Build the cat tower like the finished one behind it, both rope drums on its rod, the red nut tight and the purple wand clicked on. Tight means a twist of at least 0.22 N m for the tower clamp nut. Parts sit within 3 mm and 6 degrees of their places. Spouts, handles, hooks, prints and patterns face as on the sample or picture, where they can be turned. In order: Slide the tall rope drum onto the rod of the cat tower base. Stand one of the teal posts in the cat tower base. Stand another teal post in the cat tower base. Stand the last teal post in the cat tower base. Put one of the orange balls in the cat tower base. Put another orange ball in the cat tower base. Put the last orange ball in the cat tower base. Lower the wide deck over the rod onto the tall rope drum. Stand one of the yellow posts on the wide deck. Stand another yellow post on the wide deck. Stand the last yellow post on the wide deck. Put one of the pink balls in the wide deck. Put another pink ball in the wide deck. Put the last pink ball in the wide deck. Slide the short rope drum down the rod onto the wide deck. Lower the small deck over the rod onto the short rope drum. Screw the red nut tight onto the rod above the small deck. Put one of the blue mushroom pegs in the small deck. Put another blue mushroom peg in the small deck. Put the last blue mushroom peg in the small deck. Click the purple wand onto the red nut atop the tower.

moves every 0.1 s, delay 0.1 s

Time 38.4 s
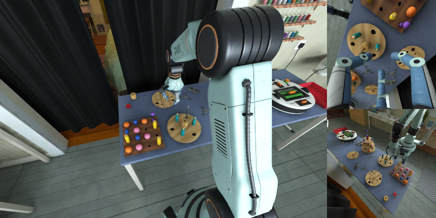C548 R510630384501600502472498596049t500468646i528516646m472516647e528525307

R461524478500498501500
R463524473500498501500
R465524470500497501500
R466523469
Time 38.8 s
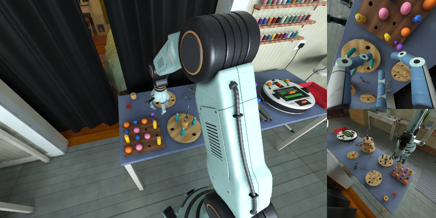C548 R493640374500600502469498595049t500468646i528516646m472516647e521527307

R466523469499498500500
R466523469499497500500
R466524469499497501500
R466524469499498501500
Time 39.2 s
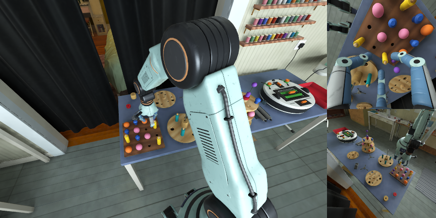C548 R478651360500600502465499594049t500468646i528516646m472516647e513529306

R466523470500498500500
R466523469500497500500
R466523469499497501500
R467523470499498501500
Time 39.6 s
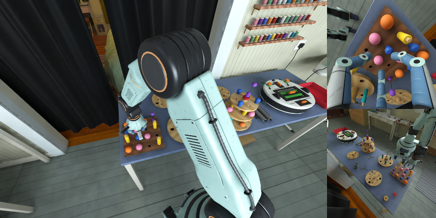C548 R462662347500600501461499592049t500468646i528516646m472516647e503533305

R468522472500498501500
R474518477500498501500
R483512483
R491506492499499500500
